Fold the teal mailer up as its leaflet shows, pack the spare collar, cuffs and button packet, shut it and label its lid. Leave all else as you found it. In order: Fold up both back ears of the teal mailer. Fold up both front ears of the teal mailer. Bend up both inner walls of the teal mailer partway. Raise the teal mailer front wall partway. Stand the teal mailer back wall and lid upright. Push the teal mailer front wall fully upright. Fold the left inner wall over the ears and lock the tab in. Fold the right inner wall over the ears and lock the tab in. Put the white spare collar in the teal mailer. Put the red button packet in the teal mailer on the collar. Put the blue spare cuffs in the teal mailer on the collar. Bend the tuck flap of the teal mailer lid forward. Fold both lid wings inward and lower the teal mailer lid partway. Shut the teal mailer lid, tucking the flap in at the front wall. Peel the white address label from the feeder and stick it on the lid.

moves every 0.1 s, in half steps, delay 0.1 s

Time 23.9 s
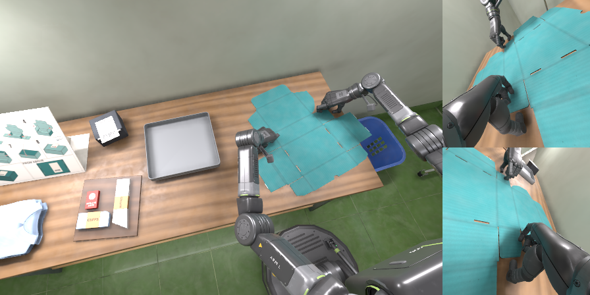C564 R619729404493600500400493502029t516516607i516577607m506544575r491540566l479539560e666671334 L545729361505600504422507438030t516484607i516422607m506457575r490460566l479461559e521689270

L501498497
hold
R499498494 L502498499
R493498492 L508498502
R490498490500502500500 L514500504
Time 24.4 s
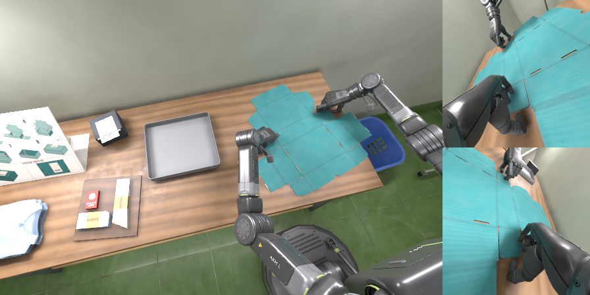C564 R619729404493600500400493502029t515516607i516577607m506544575r491540566l479539560e667672334 L545729361505600504422507438030t516484607i516422607m506457575r490460566l479461559e521689270

R485498490t501499500 L516500507
R488498491 L513500507
Rt501500500
Rt502501500 L507502501502500499500t499499500
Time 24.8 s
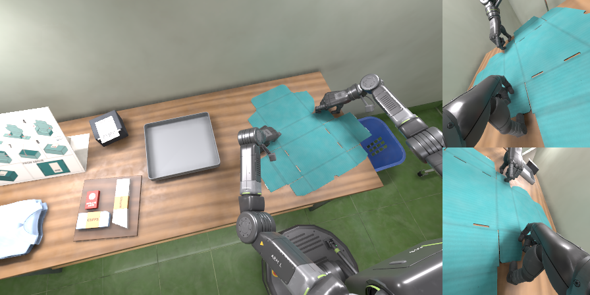C564 R617729403494600501400494503031t514514607i516577607m506544575r491540566l479539560e668674333 L547729362505600504422506438032t517486607i516422607m506457575r490460566l479461559e522688271

R493500495 Lt499498500
Rt503502499 Lt499497499
Rt504502499
R484500484 L491502496
R471500468499498503500t504503499 L476502490502498499500t499496499
